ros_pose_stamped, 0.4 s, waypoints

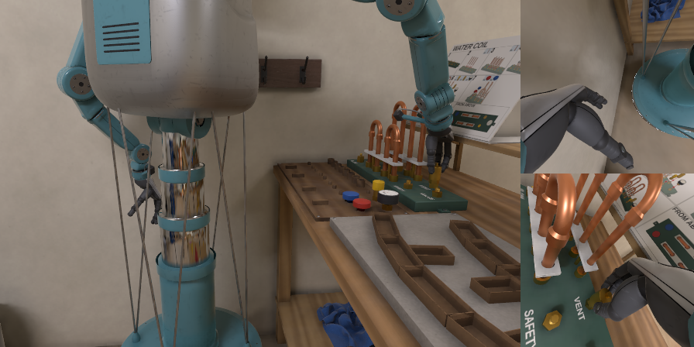R 369 -594 844, 0 0 -100, 96 -28 0, 25, tips 16 26 124, 21 66 125, 4 65 125. L 71 255 622, -52 0 -85, -85 0 52, 96, tips 15 12 123, 21 -106 124, 4 -106 125. Base. Camera -720 -690 1078, 83 50 -25, 52 -85 0
right_pose: {position: {x: 0.3692, y: -0.5942, z: 0.8442}, orientation: {x: -0.799, y: -0.602, z: 0.001, w: 0.002}}
right_gripper: {position: 0.0246}
right_thumb: {thumb_x: 0.0159, thumb_y: 0.0262, thumb_z: 0.1241}
right_index: {index_x: 0.0208, index_y: 0.0662, index_z: 0.1247}
right_middle: {middle_x: 0.0038, middle_y: 0.0652, middle_z: 0.1254}
left_pose: {position: {x: 0.0707, y: 0.2548, z: 0.6220}, orientation: {x: 0.681, y: -0.681, z: -0.192, w: 0.191}}
left_gripper: {position: 0.0960}
left_thumb: {thumb_x: 0.0151, thumb_y: 0.0120, thumb_z: 0.1231}
left_index: {index_x: 0.0212, index_y: -0.1057, index_z: 0.1242}
left_middle: {middle_x: 0.0041, middle_y: -0.1062, middle_z: 0.1253}
base: {forward: 0.0000, left: 0.0000, turn_left: 0.000}

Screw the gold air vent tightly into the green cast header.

right_pose: {position: {x: 0.3684, y: -0.5947, z: 0.8444}, orientation: {x: -0.886, y: -0.463, z: 0.002, w: 0.001}}
right_gripper: {position: 0.0068}
right_thumb: {thumb_x: 0.0185, thumb_y: 0.0581, thumb_z: 0.1119}
right_index: {index_x: 0.0198, index_y: 0.0460, index_z: 0.1176}
right_middle: {middle_x: 0.0048, middle_y: 0.0547, middle_z: 0.1205}
left_pose: {position: {x: 0.0706, y: 0.2548, z: 0.6221}, orientation: {x: 0.681, y: -0.681, z: -0.191, w: 0.190}}
base: {forward: 0.0001, left: 0.0001, turn_left: 0.000}
